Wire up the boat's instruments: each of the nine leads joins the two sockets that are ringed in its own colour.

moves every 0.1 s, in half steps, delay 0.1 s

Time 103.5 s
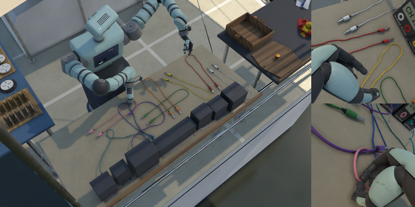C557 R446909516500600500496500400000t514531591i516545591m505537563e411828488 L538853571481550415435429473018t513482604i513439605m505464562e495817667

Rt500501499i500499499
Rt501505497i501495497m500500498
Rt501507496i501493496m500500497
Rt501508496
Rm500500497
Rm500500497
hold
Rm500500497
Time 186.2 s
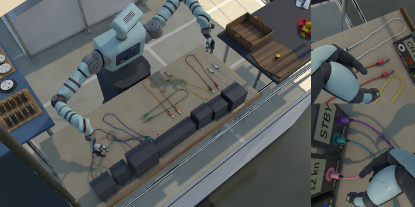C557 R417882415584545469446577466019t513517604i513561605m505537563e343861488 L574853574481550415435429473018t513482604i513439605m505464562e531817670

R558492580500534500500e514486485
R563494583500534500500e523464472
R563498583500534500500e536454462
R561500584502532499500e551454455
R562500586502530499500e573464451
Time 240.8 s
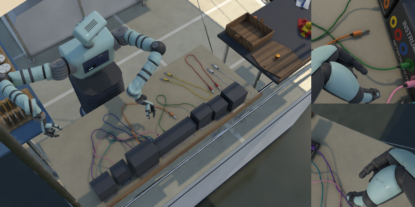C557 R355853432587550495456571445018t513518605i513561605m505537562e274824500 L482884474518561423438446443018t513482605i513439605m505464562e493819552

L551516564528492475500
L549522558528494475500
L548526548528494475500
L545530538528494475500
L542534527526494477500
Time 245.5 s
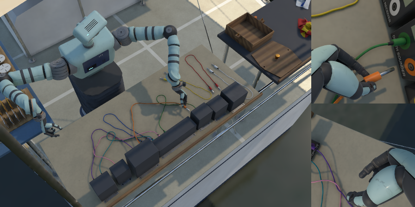C557 R355853433587550495456571445018t513518605i513561605m505537562e274824500 L532897497500547412447425460003t514471604i513448605m505463555e511829593

L510498484
Lt500491497
L498496501t500494498i501506498
Lt500497499i501503499m500500501
Lm500500502
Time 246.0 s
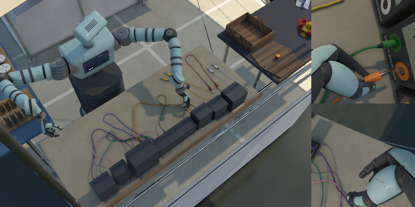C557 R355853433587550495456571445018t513518605i513561605m505537562e274824500 L535897493499546411448424461002t513470604i513448605m505463553e511831589

hold
L498498501m500500502
L498500501
hold
hold
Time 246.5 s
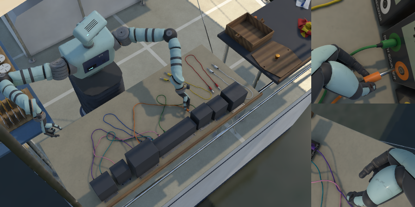C557 R355853433587550495456571445018t513518605i513561605m505537562e274824500 L535898493499546411448424461003t513471604i514448605m505463555e511831589

hold
L498500492
L497500484
L502500485
L505498488
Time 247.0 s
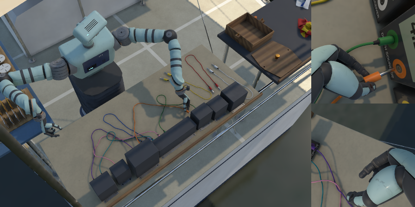C557 R355853433587550495456571445018t513518605i513561605m505537562e274824500 L535898490499546411448424461003t513471604i514448605m505463555e511832587

L508496491
L506496494
L503496497
L500498500
hold
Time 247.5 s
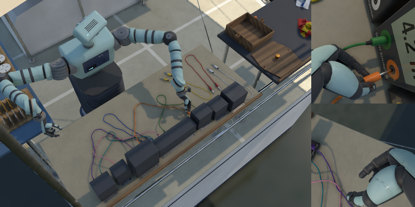C557 R355853433587550495456571445018t513518605i513561605m505537562e274824500 L536898488499546411448424461003t513471604i514448605m505463555e510833584

hold
L507492504508512506500t500495499i500506499m500500501
L516486504514522510500t501491497i501510497m500501500
L514488498511518507500t501489497i501511497m500500499
L510494493505510503500t501489496m500500498
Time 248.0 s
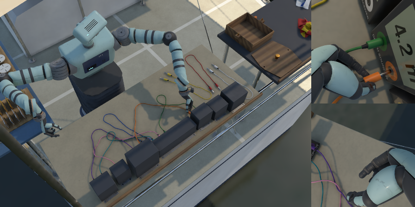C557 R355853433587550495456571445018t513518605i513561605m505537562e274824500 L538897488488551415448424462002t513470604i513448605m506463556e510832583

L509496489
L510496486t502487495i502514495m500499498
L507496489t503485495i503517494
Lt503483493i503519492
Lt504481492i504522491
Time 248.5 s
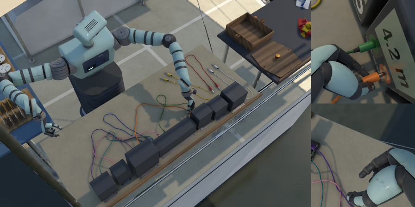C557 R355853433587550495456571445018t513518605i513561605m505537562e274824500 L540897486485552416448424462001t511469604i513448605m506462553e509834580

Lt505478490i505524489
Lt504482493i504519492
Lt501494498i501507498
Lt500501500i499499500
Lt499502500i496499500
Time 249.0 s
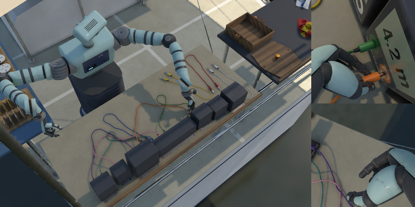C557 R355853433587550495456571445018t513518605i513561605m505537562e274824500 L540897486485552416448424462002t512469604i515448605m506462553e509834580

Lt500502500i499498500
Lt500502500i499498500
Lt501502500
hold
L499498504498498501500t501503500m500501502
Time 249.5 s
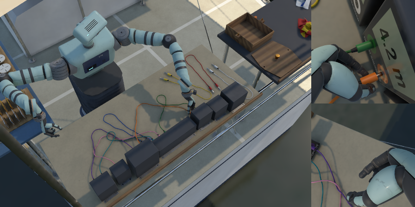C557 R355853433587550495456571445018t513518605i513561605m505537562e274824500 L540897485485552416447424462007t511473604i512445605m506462553e509834579

L493500512495492497500t501503501m500501503
L485502519492486494500t501503501m500501506
L482502522489484493500m500500504
L482500522490486495500m500500503
L488498514493490498500t500501500m500500502
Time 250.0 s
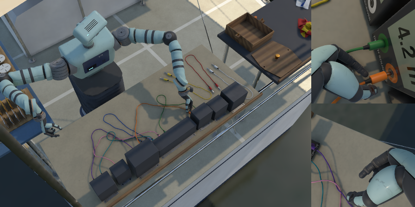C557 R355853433587550495456571445018t513518605i513561605m505537562e274824500 L538898489496547412448424462010t512476605i512444605m506463558e510832584

hold
L499498502500500500500m500500502
Lt500496500i500504500m499500503
Lt501494500i501506500
Li501506500m500500502
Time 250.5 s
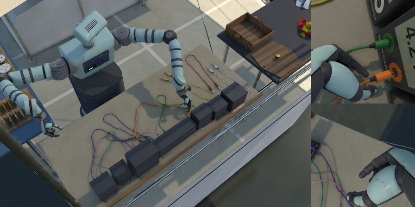C557 R355853433587550495456571445018t513518605i513561605m505537562e274824500 L537898490499545411449423462008t512475605i513446606m505464561e511832586

Lt500495500i501506500
Lt500495500i501506500
Lt500495500i501506500
Lt500495500i501506499
Lt500497499i500504499
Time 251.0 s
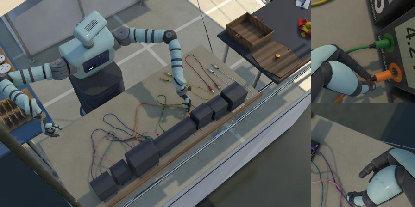C557 R355853433587550495456571445018t513518605i513561605m505537562e274824500 L537898490499545411449423462000t513469605i514453606m505464562e511832586

Lt500491497i501509497m500500498
Lt501489496i502512496m500500497
hold
Lm500500497
Lm500500497
Li501512496
L500498500m500500497
L503498495t501489496
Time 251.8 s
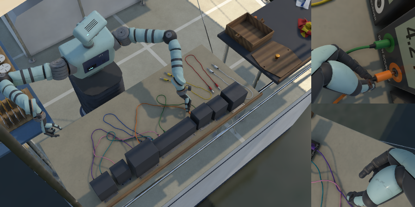C557 R355853433587550495456571445018t513518605i513561605m505537562e274824500 L537898490499545411449423462000t513468605i514454606m506463557e511832586

L507498489t501487496i502513495m500500497
L510496486t502486496
L512496484
L513498479t504487496i503514495m500499499
L513498479m500499499
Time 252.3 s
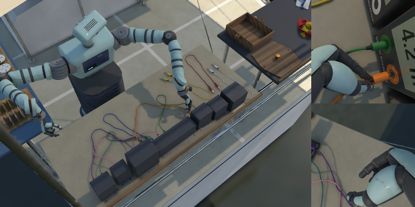C557 R355853433587550495456571445018t513518605i513561605m505537562e275824500 L538898489499546411449423461000t509467605i513454606m506463554e510833584

L513498479
L511496482
L512494484
L510494484
L504494493t503493498i499508497m500500502
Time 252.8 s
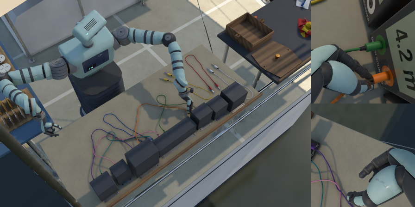C557 R355853433587549495456571445018t513518605i513561605m505537562e275824500 L540898487499546411450423461000t510467605i516455606m506462553e510834581

L498494501t503505499i498495499m500501506
L497496503t502514499i497486499m500501507
Lt502515500i498484499m500500505
L495494506i498486499m500500504
Lt500505500i499494500m500500502
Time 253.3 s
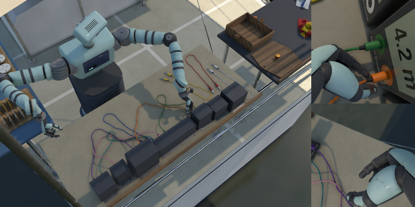C557 R356853432587550495456571445018t513518605i513561605m505537562e274824500 L539898486499545411449423461011t512477604i513444605m506463560e510833582

L496496507i500499500m500500502
L497496509
L495490518
L495480531
L490464543
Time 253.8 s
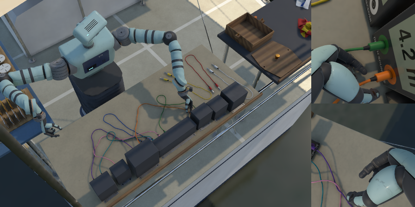C557 R355853432587550495456571445018t513518605i513561605m505537562e274824500 L539897489499545411449423462019t512482604i513439605m506463562e510832585

L486448550e500462548
L484436549
L486436542
L491458526
L497484509
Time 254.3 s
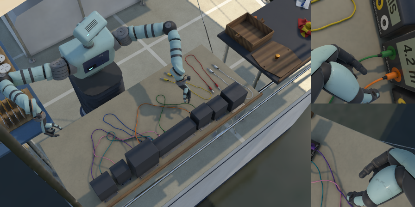C557 R355853433587550495456571445018t513518605i513561605m505537562e274824500 L535884500499545411449423462019t512482604i513439605m506463562e510823599

hold
hold
hold
Lt500503501i499496501
Lt500511502i499487502
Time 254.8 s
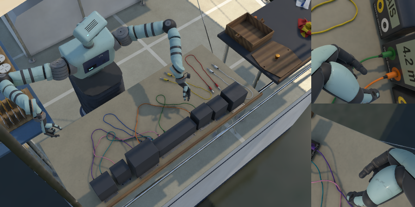C557 R355853433587550495456571445018t513518605i513561605m505537562e274824500 L535882501499545411449423462019t512482604i513439605m506463562e510822600

Lt500521500i500478500
Lt501524498i501478497
Li501485497
Lt500510498
hold
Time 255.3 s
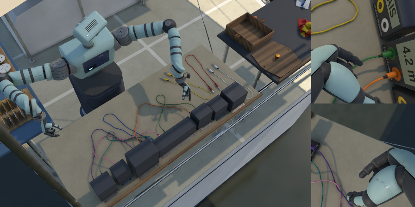C557 R355853433587550495456571445018t513518605i513561605m505537562e274824500 L535882501499545411449423462055t513507604i513414604m506463562e510822600

hold
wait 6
Re503500495 Le505520503
Le506532505
Le506532505
L482496501504506499500t500495501i500505501
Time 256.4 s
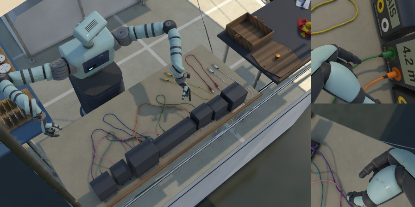C557 R355853433587550495456571445018t513518605i513561605m505537562e274825500 L535882501499545411449423462061t513511603i513411604m506463562e511825601

L449492497513518496500t500491500i500510499
L422488492519526494500t500488495i500511495
L414490493521528494500t500487489i500512488
L412490493520530492500t500489487i500511488
L410492492520530492500t500489491i500510492
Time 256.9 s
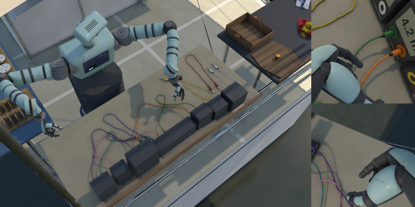C557 R355853433587550495456571445018t513518605i513561605m505537562e274825500 L520881500487556418440430462040t513497600i513426599m506463562e510825599

L410492492520528492500t501489495i501510497
L409492490520530490500t501490498i501510499
L407494491518530490500t502489499i501505500
L405494491517530488500t501493500i501505500
L406494493517530488500t500500501i500501500
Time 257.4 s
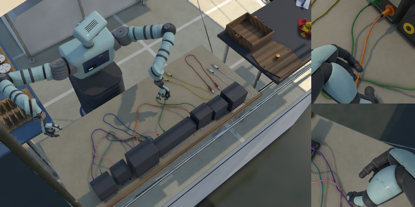C557 R355853433587550495456571445018t513518605i513561605m505537562e274824500 L495880498473572436424444469017t514481590i514441591m506463562e509820588

L408496493515530487500t499504500i500504499m500500499
L408496493515530487500t499503500i500502500m499500500
L408496493515530487500t500497499i500502500
L410498492513530488500m500500501
L412500492510530486500t500499499i500502499m501500500
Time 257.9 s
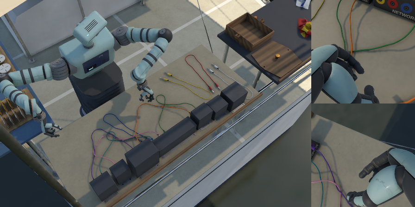C557 R355853433587550495456571445018t513518605i513561605m505537562e274824500 L469880496468584457410458485014t514480591i514444591m505463562e502814570

L414500493510530486500t501498499i501505499m500500498
L415500495510532486500t500501500i500500501m499500500
L417502494510532484500t500498500i500501500m499500500
L419502496510530484500t500499501i499498501m500500501
L423502494508530485500
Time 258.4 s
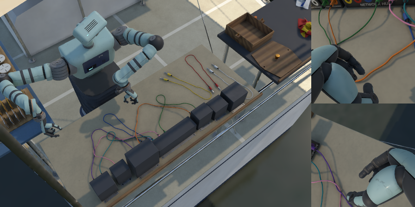C557 R355853432587550495456571445018t513518605i513561605m505537562e274824500 L445882494471593476404472509010t514478590i515446591m505464562e488809551

L425504496508532485500
L430506496508532485500i500499500
L434506495506532486500
L436506497504532486500
L441508497504532484500
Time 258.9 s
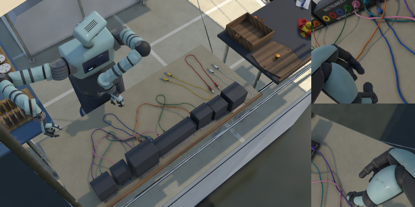C557 R355853432587550495456571445018t513518605i513561605m505537562e274824500 L425884492481598491408485536010t514476591i514445592m505463562e469806538

L445508498504532484500
L447510497504532484500
L453510498502532485500
L460512500502532487500
L471508501501524489500e473514487
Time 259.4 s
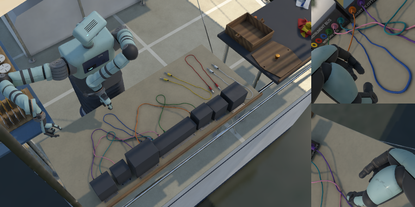C557 R355853432587550495456571445018t513518605i513561605m505537562e274824500 L410887491495600499422497562010t514476591i515444592m505463562e452805532

L486502502
L499498502500502500500
hold
hold
hold
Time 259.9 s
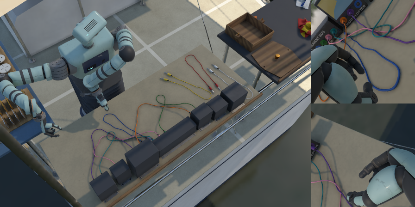C557 R355853433587550495456571445018t513518605i513561605m505537562e274824500 L406889491500600500429500570010t514476591i515444592m505463562e449807531

hold
L501496504
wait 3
L496518501500502500500e501526489
L493540498500504500500e500546479
L493546498500504500500e499550482
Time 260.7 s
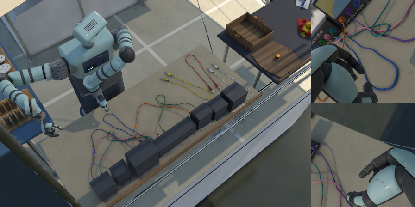C557 R355853433587550495456571445018t513518605i513561605m505537562e274824500 L406892491500600500430500571010t514476591i515444592m505463562e449808530

L494546500500504500500e495550483
L494546502498504501500e496544487
L496544501498506501500e495540489
L499532502e496528493
L499520504e496520495
